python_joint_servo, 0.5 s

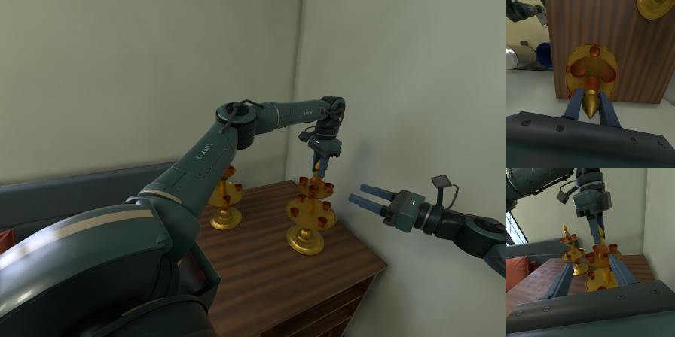R joints 73 9 -74 61 -31 40 -81, 565 160 342, 3 100 -7, 100 -3 0, 65. L joints 111 31 -114 51 -68 93 166, 600 306 341, -1 -1 -100, 50 86 -1, 28. Torso joints 442. Base. Head 49 27. Camera 90 69 619, 59 67 -46, 75 -66 0
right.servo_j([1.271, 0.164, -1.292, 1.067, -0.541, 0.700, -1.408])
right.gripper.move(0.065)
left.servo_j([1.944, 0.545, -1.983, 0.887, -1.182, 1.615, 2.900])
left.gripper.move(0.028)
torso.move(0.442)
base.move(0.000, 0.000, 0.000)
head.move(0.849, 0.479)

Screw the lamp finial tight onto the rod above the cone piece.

right.servo_j([1.271, 0.165, -1.292, 1.068, -0.541, 0.700, -1.407])
left.servo_j([1.938, 0.545, -1.970, 0.888, -1.195, 1.622, 2.398])
left.gripper.move(0.000)
